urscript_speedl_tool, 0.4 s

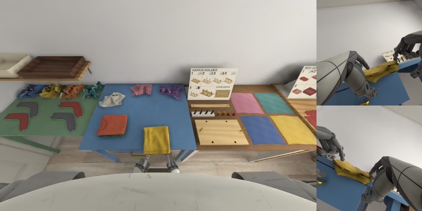R 64 811 118, -22 56 80, -1 -82 57, 42, tips 12 11 134, 16 91 135, 7 47 80, -11 44 71. L -65 813 119, 46 51 73, 0 82 -57, 42, tips 12 -11 134, 16 -91 136, 7 -47 80, -11 -43 71. Base. Head 0 54. Camera 1589, 0 81 59, 100 0 0

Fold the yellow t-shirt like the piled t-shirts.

speedl(in_tool([-0.002, 0.007, 0.016, 0.00, 0.00, 0.00]), a=5) # right
rq_move(150) # right
set_thumb([0.000, 0.000, 0.000]) # right
set_index([0.000, 0.000, 0.000]) # right
set_middle([0.000, 0.000, 0.000]) # right
set_ring([0.000, 0.000, 0.000]) # right
speedl(in_tool([-0.004, -0.007, 0.014, 0.00, 0.00, 0.00]), a=5) # left
rq_move(152) # left
set_thumb([0.000, 0.000, 0.000]) # left
set_index([0.000, 0.000, 0.000]) # left
set_middle([0.000, 0.000, 0.000]) # left
set_ring([0.000, 0.000, 0.000]) # left
set_base([0.000, 0.000, 0.000])
set_head([0.00, 0.00])
